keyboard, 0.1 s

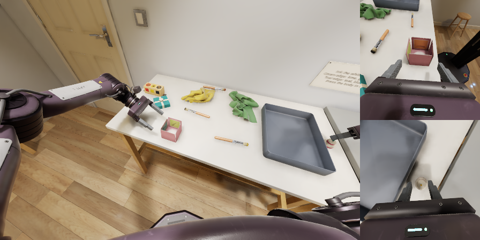R 707 477 325, -6 94 34, 99 0 17, 42. L -117 468 418, 76 58 -30, -37 0 -93, 96. Base. Head -9 48. Camera 546, 0 75 67, 100 0 0

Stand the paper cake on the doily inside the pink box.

-
